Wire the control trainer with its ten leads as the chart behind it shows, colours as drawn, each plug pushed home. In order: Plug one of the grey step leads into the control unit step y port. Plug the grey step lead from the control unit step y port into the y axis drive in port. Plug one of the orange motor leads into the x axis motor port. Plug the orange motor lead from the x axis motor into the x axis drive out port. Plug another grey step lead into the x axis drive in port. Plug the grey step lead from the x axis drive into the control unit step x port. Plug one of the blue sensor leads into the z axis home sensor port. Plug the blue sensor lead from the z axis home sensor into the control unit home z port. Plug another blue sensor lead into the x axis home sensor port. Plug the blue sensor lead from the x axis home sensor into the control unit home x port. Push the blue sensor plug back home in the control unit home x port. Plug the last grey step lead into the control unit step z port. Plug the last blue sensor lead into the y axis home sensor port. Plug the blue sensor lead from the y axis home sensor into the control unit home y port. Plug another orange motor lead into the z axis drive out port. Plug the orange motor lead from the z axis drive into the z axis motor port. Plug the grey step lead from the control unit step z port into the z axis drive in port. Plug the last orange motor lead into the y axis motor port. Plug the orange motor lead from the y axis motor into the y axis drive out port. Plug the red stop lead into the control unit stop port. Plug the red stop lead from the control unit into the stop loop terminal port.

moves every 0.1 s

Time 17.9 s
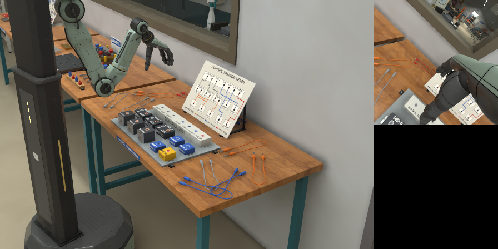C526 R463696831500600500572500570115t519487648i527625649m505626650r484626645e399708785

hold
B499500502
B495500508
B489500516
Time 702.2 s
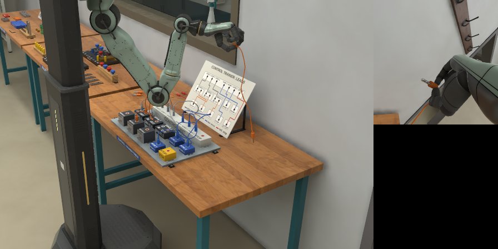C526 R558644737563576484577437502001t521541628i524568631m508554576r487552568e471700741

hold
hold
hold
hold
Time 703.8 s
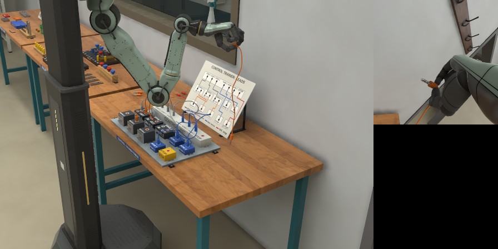C526 R558644737563576484577437502001t521541628i524568631m508554576r487552568e471700741

hold
hold
hold
hold
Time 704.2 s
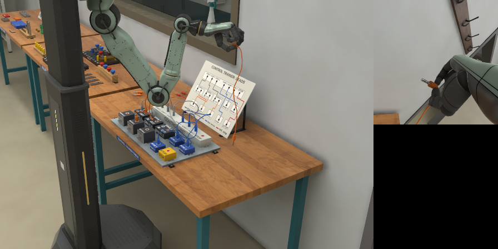C526 R558644737563576484577437502001t521541628i524568631m508554576r487552568e471700741

hold
hold
hold
hold
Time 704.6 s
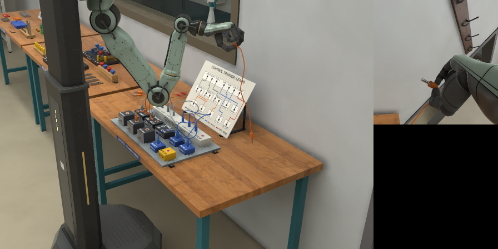C526 R558644737563576484577437502001t521541628i524568631m508554576r487552568e471700741

hold
hold
hold
hold
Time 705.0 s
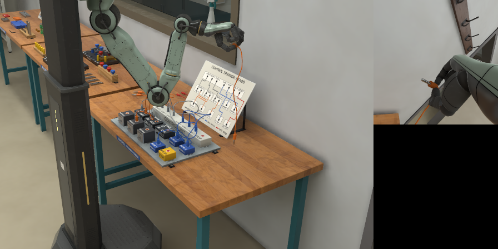C526 R558644737563576484577437502001t521541628i524568631m508554576r487552568e471700741

hold
hold
hold
hold
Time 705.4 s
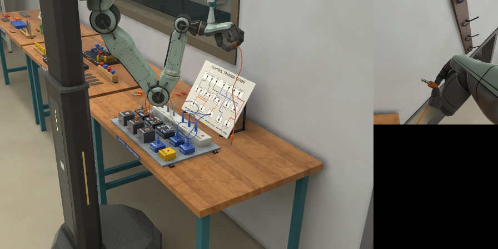C526 R558644737563576484577437502001t521541628i524568631m508554576r487552568e471700741

hold
hold
hold
hold
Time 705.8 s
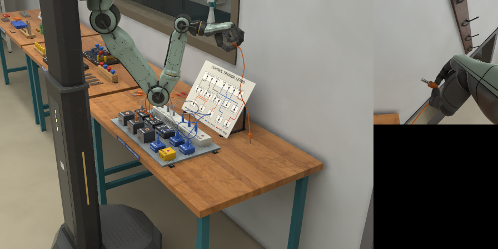C526 R558644737563576484577437502001t521541628i524568631m508554576r487552568e471700741

hold
hold
hold
hold
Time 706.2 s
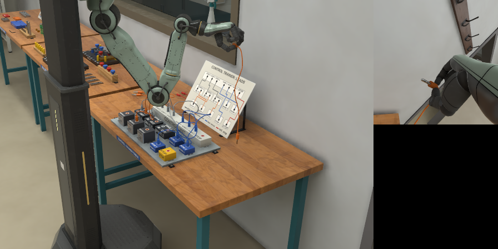C526 R558644737563576484577437502001t521541628i524568631m508554576r487552568e471700741

hold
hold
hold
hold
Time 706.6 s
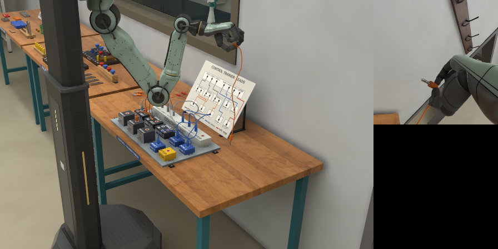C526 R558644737563576484577437502001t521541628i524568631m508554576r487552568e471700741

hold
hold
hold
hold
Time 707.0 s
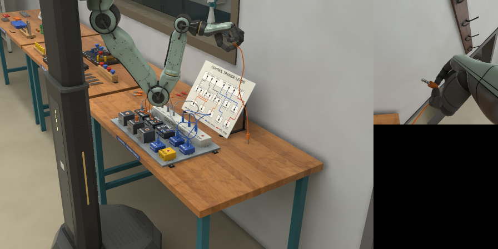C526 R558644737563576484577437502001t521541628i524568631m508554576r487552568e471700741

hold
hold
hold
hold
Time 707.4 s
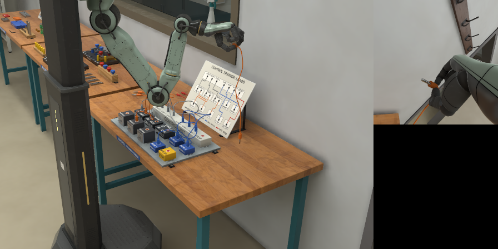C526 R558644737563576484577437502001t521541628i524568631m508554576r487552568e471700741

hold
hold
hold
hold
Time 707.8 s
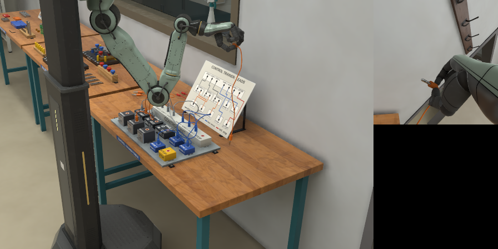C526 R558644737563576484577437502001t521541628i524568631m508554576r487552568e471700741

hold
hold
hold
hold
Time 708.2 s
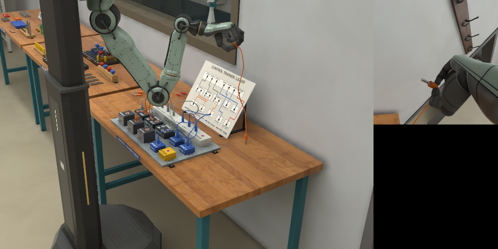C526 R558644737563576484577437502001t521541628i524568631m508554576r487552568e471700741

hold
hold
hold
hold
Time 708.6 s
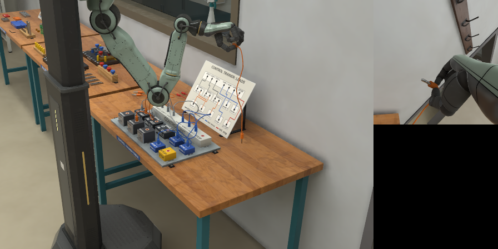C526 R558644737563576484577437502001t521541628i524568631m508554576r487552568e471700741

hold
hold
hold
hold
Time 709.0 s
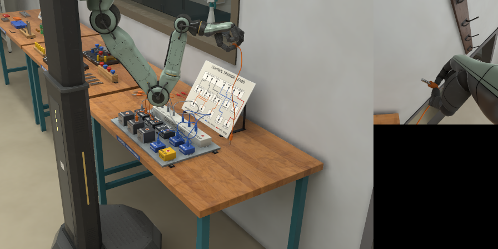C526 R558644737563576484577437502001t521541628i524568631m508554576r487552568e471700741

hold
R500499500
R500493500e500494500
R500485500e499485500
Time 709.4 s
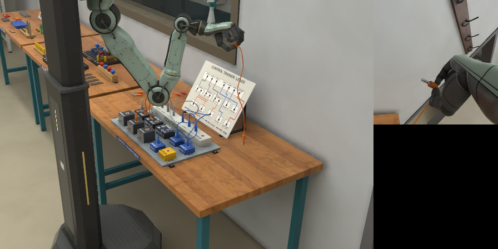C526 R558643737563576484577437502001t521541628i524568631m508554576r487552568e471699741

R500479500e499479500
R499479500e499479500
R499482500e499482500
R500489500e499489500
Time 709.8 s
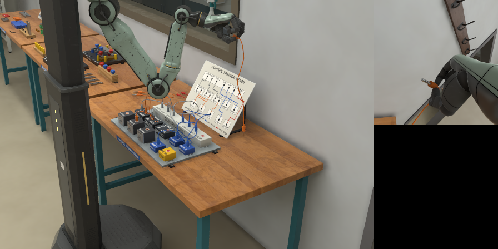C526 R558634737563576484577437502001t521541628i524568631m508554576r487552568e471690741

hold
hold
hold
hold
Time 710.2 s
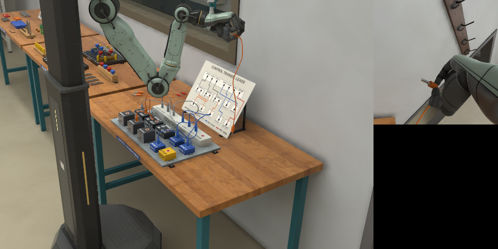C526 R558633737563576484577437502001t521541628i524568631m508554576r487552568e471689741

R500500499501500500500
R501502498
R503504496501502501500
R504506493502503502500
